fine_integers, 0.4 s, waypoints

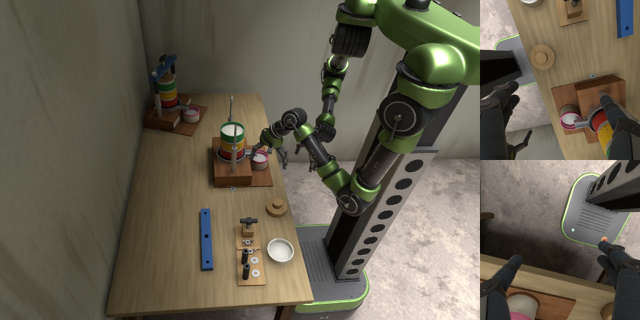R 121 -251 75, 0 0 -100, -38 93 0, 115, tips 0 -67 145, 12 65 147, -12 65 147. L 352 -74 244, -1 1 -100, 94 -34 -1, 124, tips 0 71 145, 12 -70 147, -12 -70 146. Base. Camera 612 874 1135, -11 -73 -68, -99 10 6
12053,-25061,7468,-6032,30819,35,11460,0,-6673,14523,1151,6499,14675,-1152,6495,14669,35153,-7405,24369,-25656,-17978,41,12375,0,7109,14524,1152,-6977,14673,-1152,-6976,14647,0,0,0

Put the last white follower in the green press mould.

12051,-25057,7471,-6034,30822,36,11533,0,-6655,14528,1152,6531,14668,-1152,6533,14660,33735,3423,19409,-23791,-20592,-187,12401,0,7163,14530,1151,-7050,14670,-1152,-7047,14643,-16,15,0
